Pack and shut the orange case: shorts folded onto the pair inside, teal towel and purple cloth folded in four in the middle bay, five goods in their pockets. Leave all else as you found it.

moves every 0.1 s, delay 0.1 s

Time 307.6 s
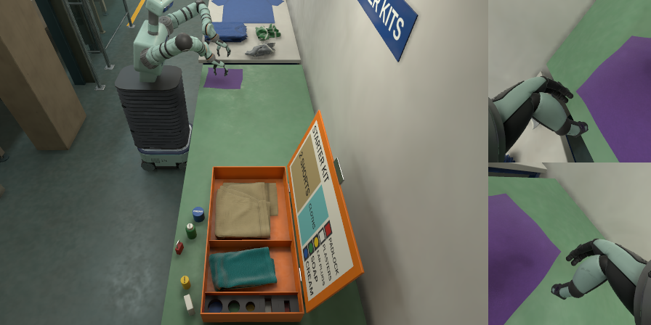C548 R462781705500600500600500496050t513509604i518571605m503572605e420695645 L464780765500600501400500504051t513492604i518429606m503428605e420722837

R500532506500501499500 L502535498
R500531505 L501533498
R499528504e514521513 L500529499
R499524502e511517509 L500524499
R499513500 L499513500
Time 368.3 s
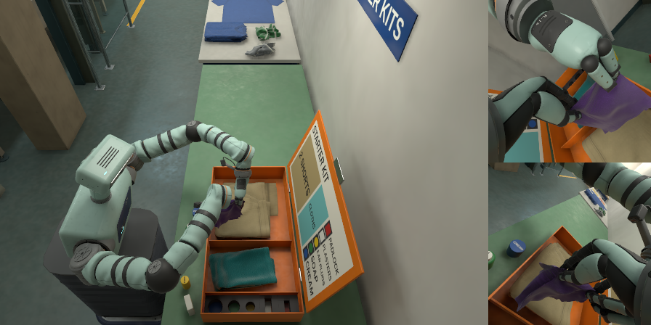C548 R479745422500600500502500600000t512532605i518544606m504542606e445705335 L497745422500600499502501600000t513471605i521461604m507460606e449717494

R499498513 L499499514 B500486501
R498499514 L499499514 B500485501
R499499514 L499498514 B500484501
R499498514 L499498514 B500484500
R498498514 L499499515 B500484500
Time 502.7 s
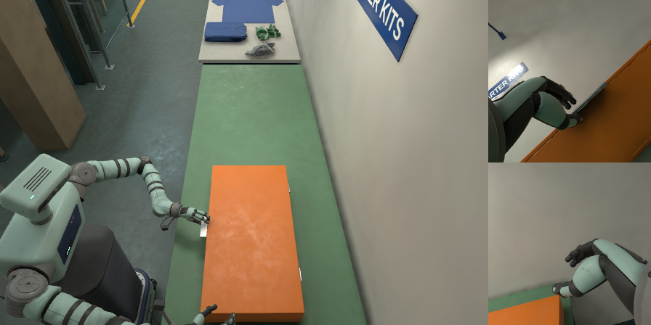C548 R488710312555544570583475450044t512511605i518568606m504568605e405757311 L461780421580557479445582514020t513477605i518445605m503444605e378779500

hold
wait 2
L499499500t500499500
L499500500t499500500
L499501500t500501500
Lt500502500
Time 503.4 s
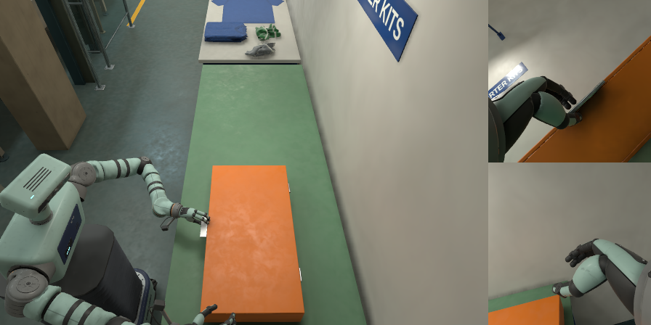C548 R488710312555544570583475450044t512511605i518568606m504568605e405757311 L461781421580557480445582515018t512474604i518445605m503444605e378779500

L499500500
L499500500t501502500
L499500501
L499501501
L499501500e502499500
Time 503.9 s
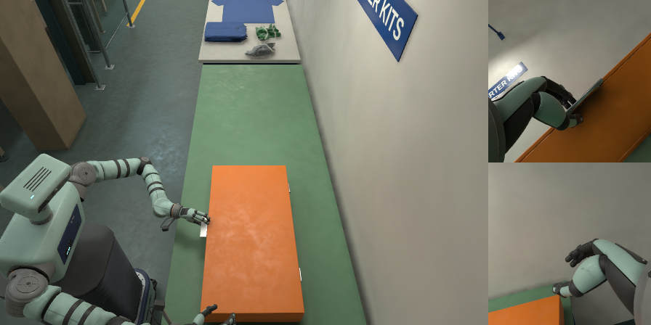C548 R488710312555544570583475450044t512511605i518568606m504568605e405757311 L461782421580557479445582515020t513477604i518444605m503444605e377779499

L499501500
L499501500m500502500
L499502500
L499503500i500502500
L500503500m501504500
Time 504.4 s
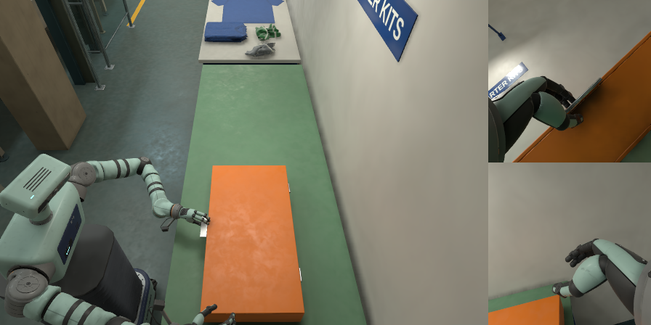C548 R488710312555544570583475450044t512511605i518568606m504568605e406757311 L461783421580557480445582515022t513477604i518443605m503442605e377779500

L500504500
Li500504499m501505499
L500499500500500500500i500505499m500506498
L501499500500500501500m500507498
Li499505499m500507498
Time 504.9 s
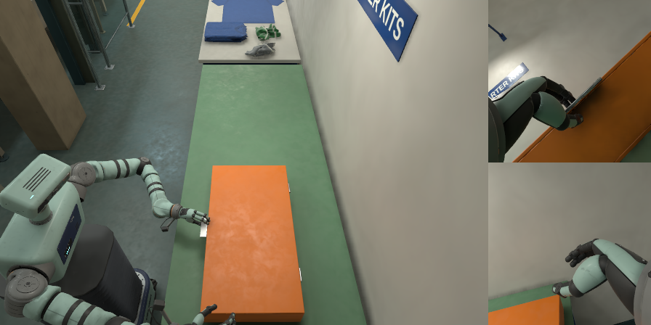C548 R488710312555544570583475450044t512511605i518568606m504568605e406757311 L460783421580556480446583515023t513477604i518442606m504442606e377780500

L499500500
Li499504499
Li500504499m500506498
L498500500t500505501i500499500m500501499
L494499501t500510500i500492500m500494499
L490497502t500515500i500484499m500487499
L486496503t500518500i500478499m500482500
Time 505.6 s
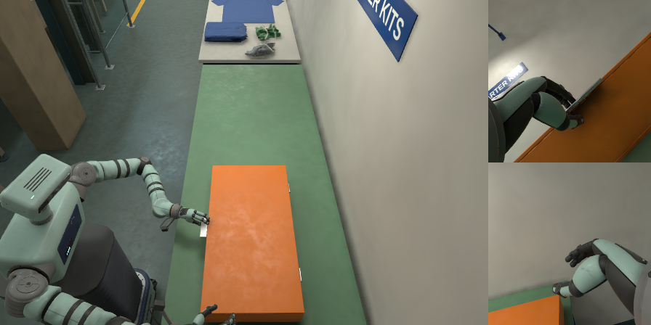C548 R488710312555544570583475450044t512511605i518568606m504568605e406757311 L460782421580557480445582515026t513481605i517442605m503442605e377780500

L484497503t500517500i500481500m500480500
L483497503i500489500m500487500
L482498503m500493500
L481498503e492499507
L482498504
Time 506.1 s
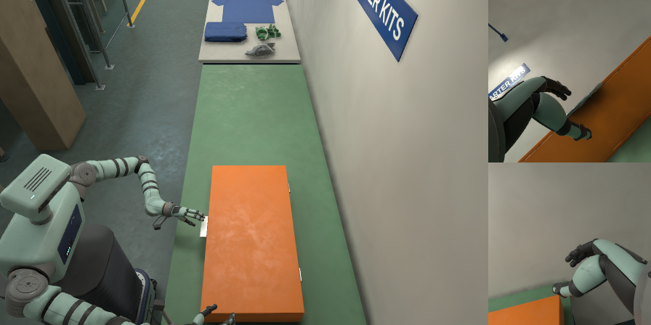C548 R488710312555544571583475450044t512511605i518568606m504568605e406757311 L451781423580557480445582515069t513501605i517419605m503420605e372781503

L484497505500500501500
L486496506500500502500
L487493507501500503500
L488491508501500504500
L489489509501500504500
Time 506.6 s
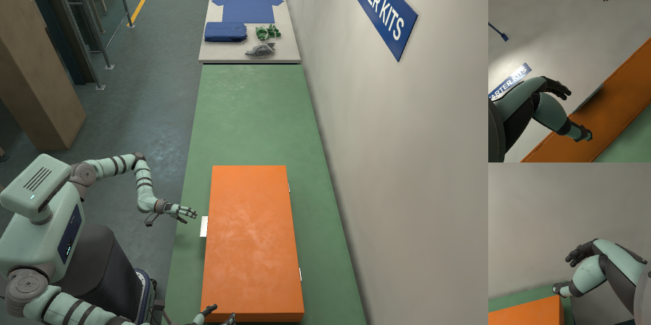C548 R488710312555544571583475450044t512511605i518568606m504568605e406757311 L443780426578559480443580515070t513502605i517419605m503420605e368779508

L490487509501500504500
L490486510501500504500e499480512
L491485511501500504500
L493484511501500504500
L494483511501500503500
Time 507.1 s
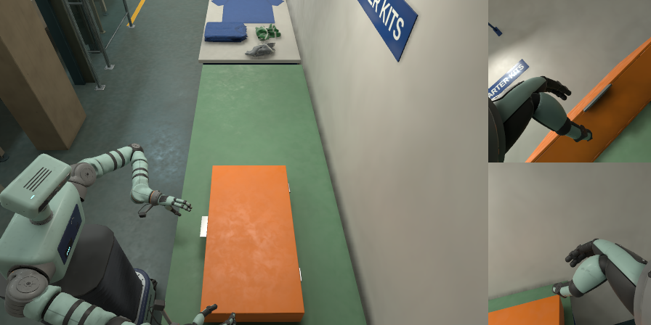C548 R488710313555544571583475450044t512511605i518568606m504568605e406757311 L438774431573566481436575517070t513502605i517419605m503420605e366769514

L495483508501501503500e491505502
L496484507501500503500e481562479
L497487509500499502500e477594452
L500489511e483593426
L500493509500499501500e490580403
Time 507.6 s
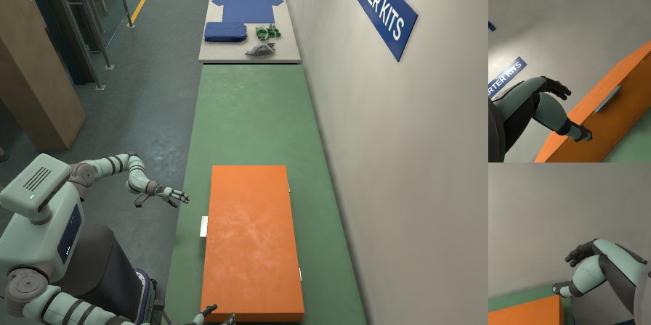C548 R488710313555544570583475450044t512511605i518568606m504568605e405757311 L435766436568570481432571518070t513502605i517419605m503420605e358787507

L499498505e495546429
hold
hold
hold
hold
